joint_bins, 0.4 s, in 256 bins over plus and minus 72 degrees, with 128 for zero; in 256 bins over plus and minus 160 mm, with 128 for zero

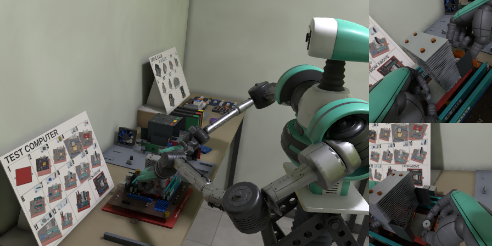R joints 37 70 -67 106 33 -11 92, 490 -199 877, 16 69 -70, 98 -20 2, 10, tips 15 29 124, 15 64 125, 6 43 75, -10 40 66, -22 40 59. L joints 56 17 -74 82 46 -49 30, 505 -95 863, -8 -16 -98, -80 60 -3, 12, tips 16 -30 107, 17 -69 109, 6 -44 75, -10 -40 66, -22 -39 60. Torso joints 321. Base. Camera 434 1057 1565, -1 -94 -35, -99 -3 10

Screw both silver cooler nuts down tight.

129 128 127 128 129 128 128 26 128 128 128 128 128 128 128 128 128 128 128 128 128 128 128 131 121 129 115 134 131 120 23 128 128 128 128 128 129 128 128 128 128 128 128 128 128 128 128 128 128 128
